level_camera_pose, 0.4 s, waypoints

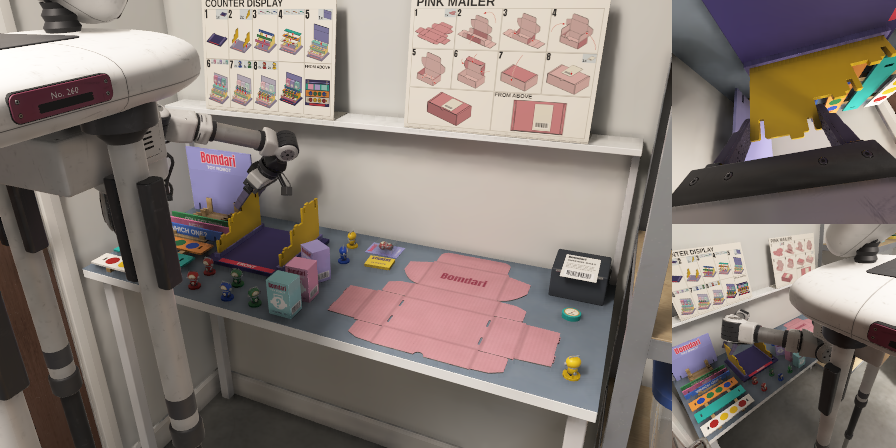R -277 613 1544, -56 77 29, -45 0 -89, 85. Base. Camera 737, -2 41 91, 100 4 0
R431653636444577529455500411085 B500500500

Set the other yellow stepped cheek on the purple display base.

R431654636443577529455500411100
